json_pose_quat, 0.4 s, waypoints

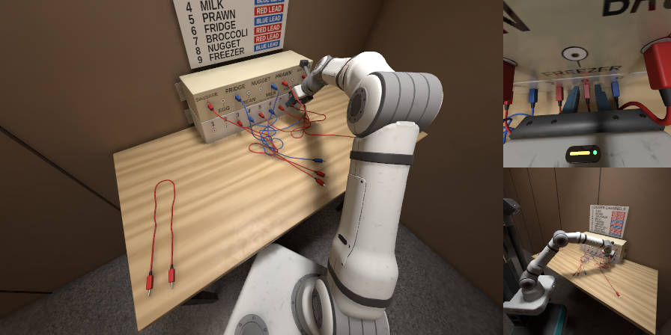R 715 329 68, 30 50 -81, 84 -54 -1, 29. Base. Head 26 52. Camera -8 183 491, 56 27 -78, 43 -90 0
{"arm": {"position": [0.715, 0.329, 0.068], "rotation": [0.153, -0.836, -0.456, -0.265], "gripper": 0.029}, "base": [0.000, 0.000, 0.000], "head": [0.450, 0.902]}

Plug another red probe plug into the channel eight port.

{"arm": {"position": [0.680, 0.277, 0.123], "rotation": [0.131, -0.865, -0.408, -0.261]}, "head": [0.449, 0.902]}
